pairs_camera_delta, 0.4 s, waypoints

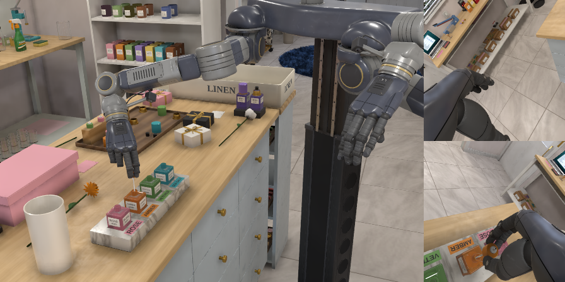R -213 80 1271, 8 91 40, 27 37 -89, 17, tips 15 30 124, 23 61 126, 6 61 125, -10 43 56, -22 42 51. L 291 9 912, 3 91 41, 77 -29 58, 96, tips 15 12 123, 21 -106 124, 4 -106 125, -13 -107 122, -28 -104 102. Base. Camera 737, -3 -91 -40

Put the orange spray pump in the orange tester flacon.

R: position x=+1 y=+33 z=+15 rotation rx=-0.1 ry=+0.0 rz=+0.1 grip=-15 thumb thumb_x=+1 thumb_y=+17 thumb_z=-5 index index_x=-2 index_y=-11 index_z=-4 middle middle_x=+0 middle_y=-7 middle_z=-2 ring ring_x=+1 ring_y=-2 ring_z=+1 little little_x=+1 little_y=-2 little_z=+2 | L: rotation rx=-0.1 ry=+0.1 rz=+0.0
